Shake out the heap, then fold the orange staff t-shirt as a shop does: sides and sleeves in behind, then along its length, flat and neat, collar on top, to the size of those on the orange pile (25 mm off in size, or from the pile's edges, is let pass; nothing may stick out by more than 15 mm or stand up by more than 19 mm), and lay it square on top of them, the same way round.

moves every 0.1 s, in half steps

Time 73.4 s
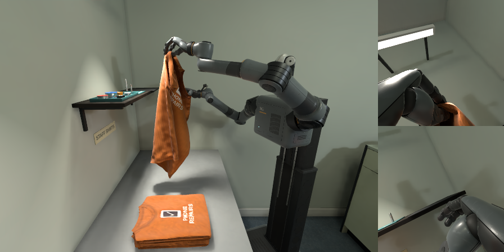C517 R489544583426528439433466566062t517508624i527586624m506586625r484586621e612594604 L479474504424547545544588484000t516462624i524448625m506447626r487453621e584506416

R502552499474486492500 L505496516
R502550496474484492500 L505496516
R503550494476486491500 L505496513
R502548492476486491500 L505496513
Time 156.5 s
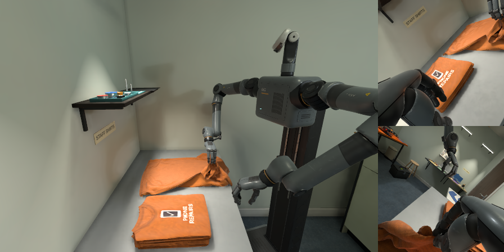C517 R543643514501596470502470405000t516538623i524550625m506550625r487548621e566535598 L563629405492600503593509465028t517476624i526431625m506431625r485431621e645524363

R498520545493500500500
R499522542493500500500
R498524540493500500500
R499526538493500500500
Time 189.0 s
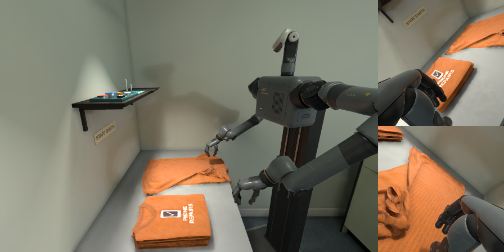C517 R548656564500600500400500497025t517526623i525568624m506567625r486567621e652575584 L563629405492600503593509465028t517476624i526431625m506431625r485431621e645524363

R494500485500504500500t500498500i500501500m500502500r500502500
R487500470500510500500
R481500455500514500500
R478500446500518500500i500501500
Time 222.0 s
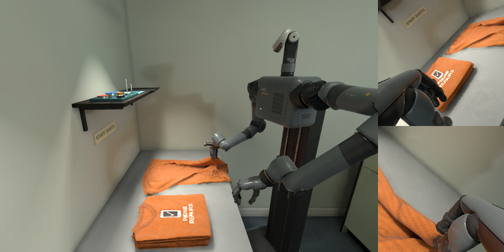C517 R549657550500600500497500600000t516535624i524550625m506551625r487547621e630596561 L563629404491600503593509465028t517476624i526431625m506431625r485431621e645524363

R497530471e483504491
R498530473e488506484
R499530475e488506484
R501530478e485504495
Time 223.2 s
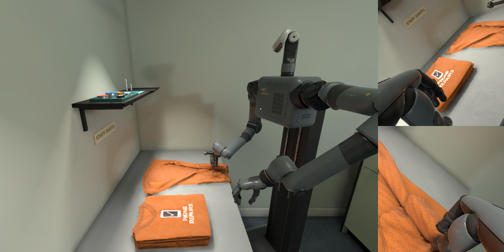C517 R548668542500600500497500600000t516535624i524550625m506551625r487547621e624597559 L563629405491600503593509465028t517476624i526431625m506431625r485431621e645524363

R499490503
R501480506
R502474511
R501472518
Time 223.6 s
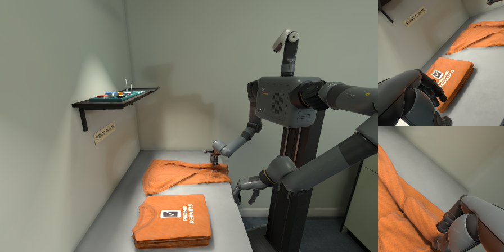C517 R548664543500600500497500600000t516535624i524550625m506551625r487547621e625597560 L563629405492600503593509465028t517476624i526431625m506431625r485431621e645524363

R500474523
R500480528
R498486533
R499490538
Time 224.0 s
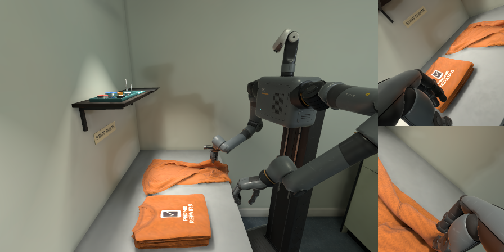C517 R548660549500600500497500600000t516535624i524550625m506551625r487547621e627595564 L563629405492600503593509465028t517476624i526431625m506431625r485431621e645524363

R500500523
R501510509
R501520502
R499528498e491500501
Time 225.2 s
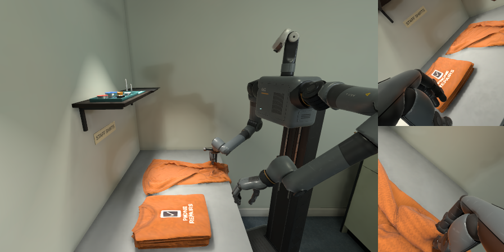C517 R548664552500600500497500600000t516535624i524550625m506551625r487547621e627595565 L563629405492600503593509465028t517476624i526431625m506431625r485431621e645524363

R500460528
R499456535500502500500
R500460539
R497468543e507488528
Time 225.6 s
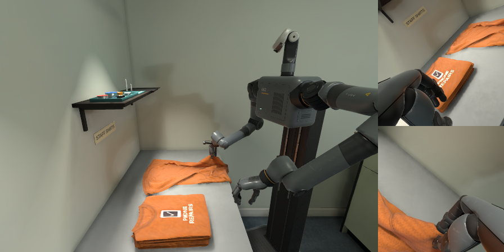C517 R548656560500600500498500600000t516535624i524550625m506551625r487547621e630593569 L563629405492600503593509465028t517476624i526431625m506431625r485431621e645524363

R499476549
R499480554
R499484558
R498488561
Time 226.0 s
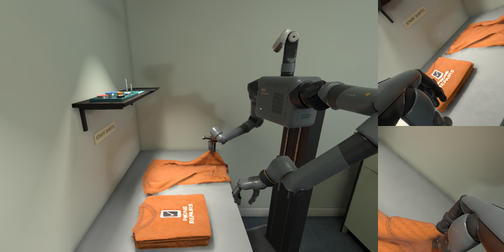C517 R548652572500600500498500600000t516535624i524550625m506551625r487547621e632590575 L563629405492600503593509465028t517476624i526431625m506431625r485431621e645524363

R498496561
R498504561e506484527
R496514558e503484526
R497522555
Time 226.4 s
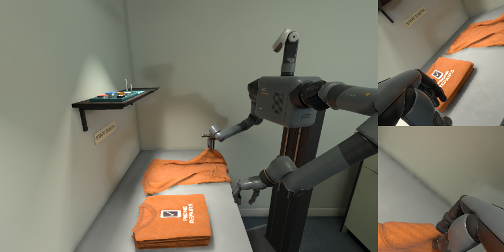C517 R547653585500600500498500600000t516535624i524550625m506551625r487547621e633587580 L563629405492600503593509465028t517476624i526431625m506431625r485431621e645524363

R499528542
R499532531
R499530519
R499524510
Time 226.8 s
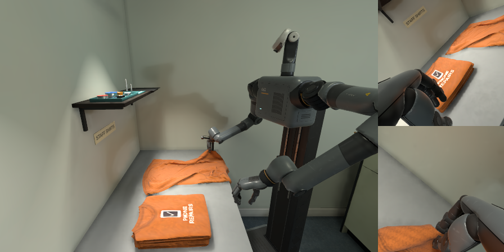C517 R547660591500600500498500600000t516535624i524550625m506551625r487547621e633586581 L563629405491600503593509465028t517476624i526431625m506431625r485431621e645524363

hold
R500504500
hold
hold
hold
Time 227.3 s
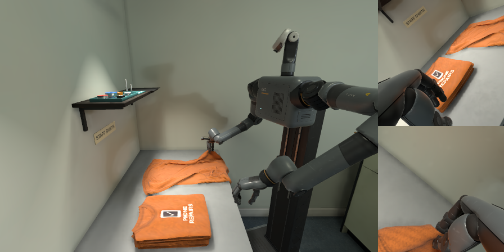C517 R547661592500600500498500600000t516535624i524550625m506551625r487547621e632587581 L563629405492600503593509465028t517476624i526431625m506431625r485431621e645524363

hold
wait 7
R501496490
R501494478
R499494466
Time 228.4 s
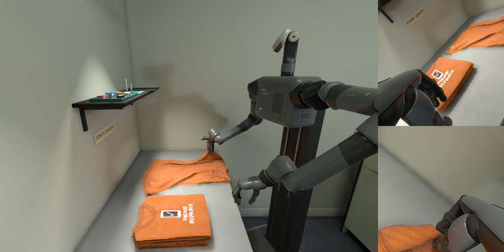C517 R547660589500600500498500600000t516535624i524550625m506551625r487547621e633587580 L563629405492600503593509465028t517476624i526431625m506431625r485431621e645524363

R499492459e496506493
R500494456500498500500
R500496456
R499498454
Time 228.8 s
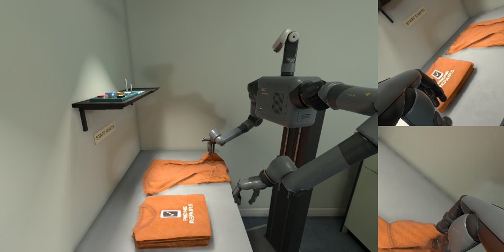C517 R547659579500600500497500600000t516535624i524550625m506551625r487547621e632589578 L563629405492600503593509465028t517476624i526431625m506431625r485431621e645524363

R502500455
R502502455
R500502456
R499504454500500500500
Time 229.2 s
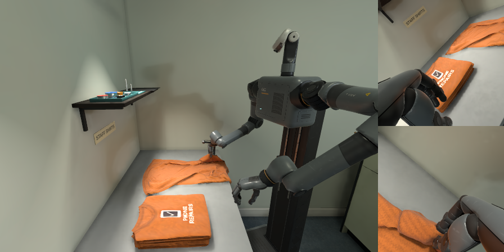C517 R547659569500600500497500600000t516535624i524550625m506551625r487547621e631591573 L563629405492600503593509465028t517476624i526431625m506431625r485431621e645524363

R502506455
R502508455e489508485
R501510458
R501512462
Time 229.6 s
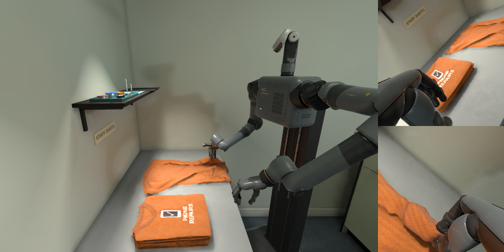C517 R547661559500600500497500600000t516535624i524550625m506551625r487547621e629593569 L563629405491600503593509465028t517476624i526431625m506431625r485431621e645524363

R502512467
R501510474
R501508481
hold
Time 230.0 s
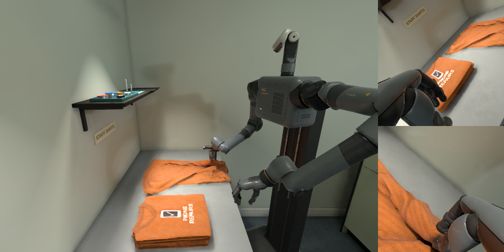C517 R548663554500600500497500600000t516535624i524550625m506551625r487547621e627595566 L563629404492600503593509465028t517476624i526431625m506431625r485431621e645524363

R501502497
hold
R500500500
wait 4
R501504497
R500510493
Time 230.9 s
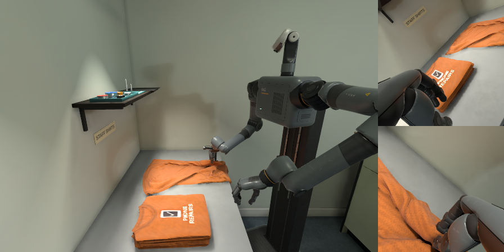C517 R548664554500600500497500600000t516535624i524550625m506551625r487547621e627595565 L563629405492600503593509465028t517476624i526431625m506431625r485431621e645524363

R498516489
R497520488
R500522488
R502520492
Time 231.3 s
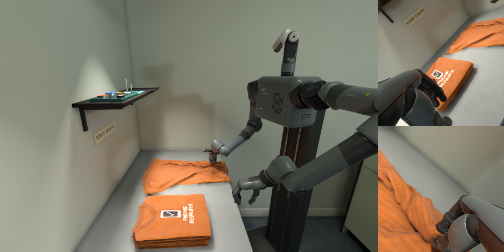C517 R547668551500600500497500600000t516535624i524550625m506551625r487547621e626596563 L563629405492600503593509465028t517476624i526431625m506431625r485431621e645524363

R501514495
R498510497
R499506498
hold
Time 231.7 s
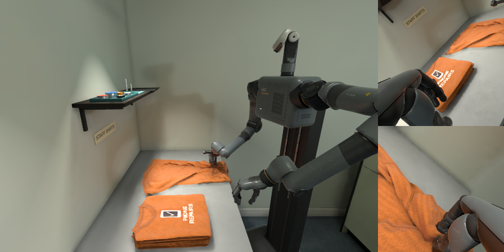C517 R547671551500600500497500600000t516535624i524550625m506551625r487547621e625596562 L563629405491600503593509465028t517476624i526431625m506431625r485431621e645524363

hold
hold
Rt504525490i499489495m500495496r500504500
Rt502508497i501506501m500506499r499514502
Rt501494499i501515500m500513499r498517501
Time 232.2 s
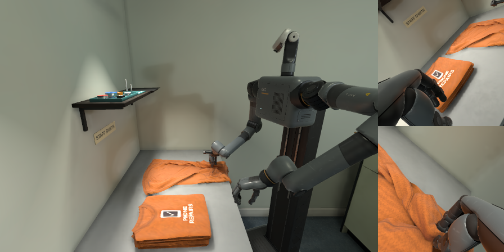C517 R547671551500600500497500600001t516537623i524554625m506555624r487555622e625596562 L563629405492600503593509465028t517476624i526431625m506431625r485431621e645524363

Rt501489500i502517500r498518501
Rt501486500i502516499m500513500r499509499
Rt500493501i501507500m500507501r500505499
Rt500498500
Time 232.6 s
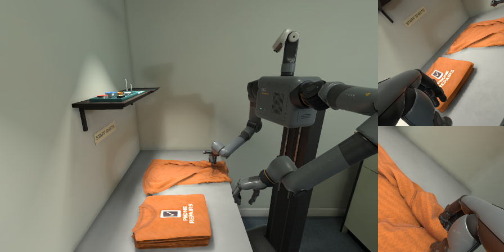C517 R547671551500600500497500600028t517524624i526569625m506569625r486568621e625596562 L563629405492600503593509465028t517476624i526431625m506431625r485431621e645524363

Ri500499500
Rt500501500i500499500
Rm500499500
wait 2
R501488497500502500500
R500476493
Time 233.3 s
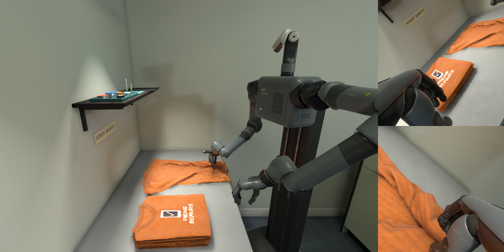C517 R547669550500600500498500600026t517525624i525568625m506568625r486568621e625596562 L563629405492600503593509465028t517476624i526431625m506431625r485431621e645524363

R500468484
R500464477e499502498
R499462470
R498464469
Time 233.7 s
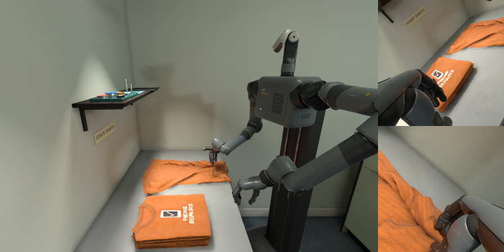C517 R547661545500600500498500600026t517525624i525568625m506568625r486568621e625596561 L563629405492600503593509465028t517476624i526431625m506431625r485431621e645524363

R496466470
R497470474
R498476480
R497482488
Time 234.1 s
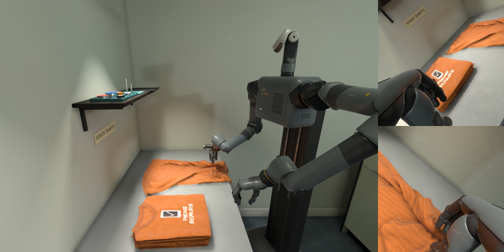C517 R547655540500600500498500600026t517525624i525568625m506568625r486568621e624597558 L563629404492600503593509465028t517476624i526431625m506431625r485431621e645524363

R499490494
hold
R500500500
hold
R499500503t500498500i500502500m500503500r500503500
R494500513500494500500t500493500i501507500m500507500r499507500
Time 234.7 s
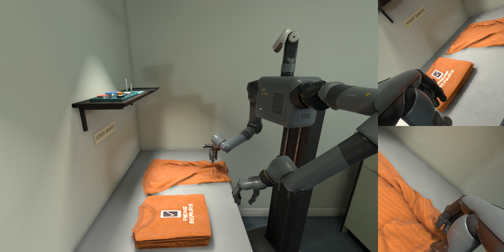C517 R546654539500600500498500600027t517525624i525569625m506568625r485569621e624597558 L563629405492600503593509465028t517476624i526431625m506431625r485431621e645524363

R486500524500488500500
R480500537500484500500
R476502546500480500500e495486547
R474502547500478500500
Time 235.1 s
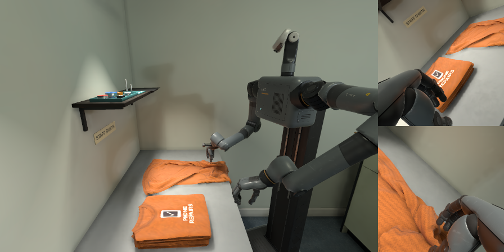C517 R542654547500600500486500599040t517519624i526575625m506575625r485575621e623596565 L563629405492600503593509465028t517476624i526431625m506431625r485431621e645524363

R473502546500478500500
R475502545498478501500
R476504542498478501500
R476504542501478502500
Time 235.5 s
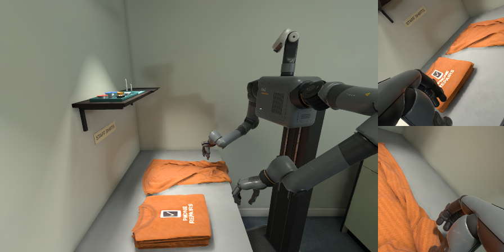C517 R537655556500600499470501595040t517519624i526575625m506575625r485575621e623592574 L563629405492600503593509465028t517476624i526431625m506431625r485431621e645524363

R476508542501478502500
R476520542500478500500e492480537
R475530540500478500500
R480536530501480502500
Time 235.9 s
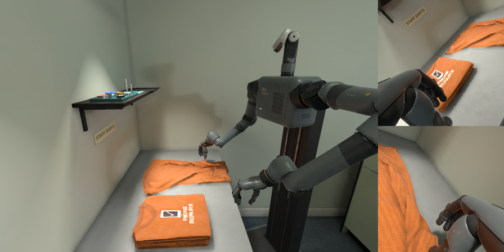C517 R531659565501600500454500589040t517519624i526575625m506575625r485575621e621588581 L563629405491600503593509465028t517476624i526431625m506431625r485431621e645524363

R488540519501484502500
R496540505
R500538500498498501500
R500534500
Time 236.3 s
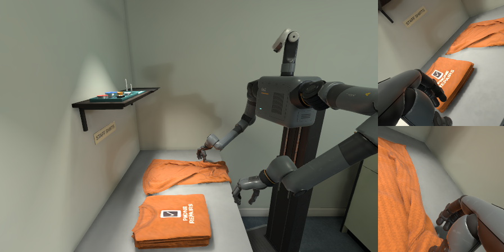C517 R530668568500600500448500585040t517519624i526575625m506575625r485575621e620588582 L563629405492600503593509465028t517476624i526431625m506431625r485431621e645524363

R500526500
R500512500
R500504500
hold
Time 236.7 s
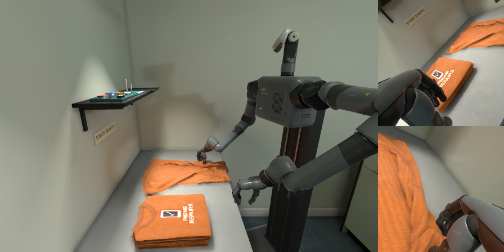C517 R530671568500600499448500585040t517519624i526575625m506575625r485575621e619589580 L563629405492600503593509465028t517476624i526431625m506431625r485431621e645524363

hold
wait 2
R500496500502500499500t500503500i500498500m500498500r500498500
R502494499t500506500i499495500m500495500r500494500
Rt500506500m500495500
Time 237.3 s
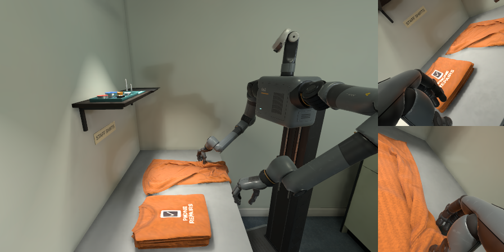C517 R530671568500600500448500585034t517522624i526572625m506572625r485572621e619589580 L563629405492600503593509465028t517476624i526431625m506431625r485431621e645524363

Rt500505500i499494500m500494500r501494500
Rt500504500i499494500m500494500r501494500
Rt500504500i499494500m500494500r501494500
Rt500504500i499494500m500494500r501494500
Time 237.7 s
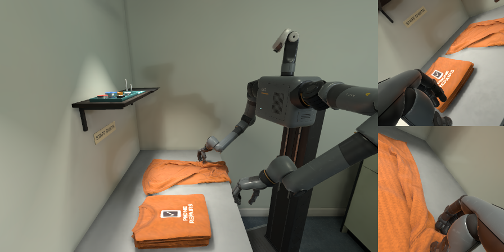C517 R530671568500600500448500585022t517527624i525565625m506565625r486564621e619589580 L563629405492600503593509465028t517476624i526431625m506431625r485431621e645524363

Rt500504500i499494500m500494500r501494500
Rt500504500i499494500m500494500r501494500
Rt500505500i499494500m500494500r501494500
Rt500505500i499494500m500494500r501494500
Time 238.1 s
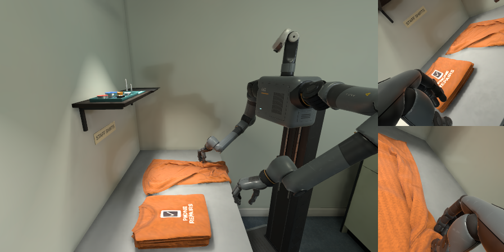C517 R530671568500600500448500585010t517532624i524558625m506557625r487557621e619589580 L563629405492600503593509465028t517476624i526431625m506431625r485431621e645524363

Rt500505500i499493500m500494500r501494499
Rt500505500i499493500m500494500r501494499
Rt500505500i499493499m500494500r501494500
Rt500506500i499494499m500494500
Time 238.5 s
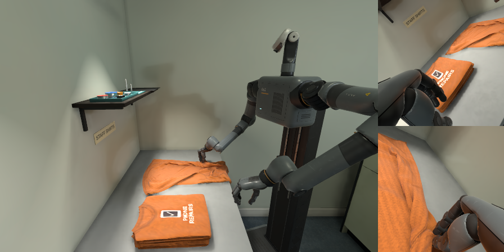C517 R530671568500600500448500585000t517536624i524552625m506550625r487550621e619589580 L563629405492600503593509465028t517476624i526431625m506431625r485431621e645524363

Rt500506499m500496499r500497500
Rt500506499
Rt501514495i499492497m500495497
Rt503524491i499486495m500492496
Rt504531486i498482492m500489494
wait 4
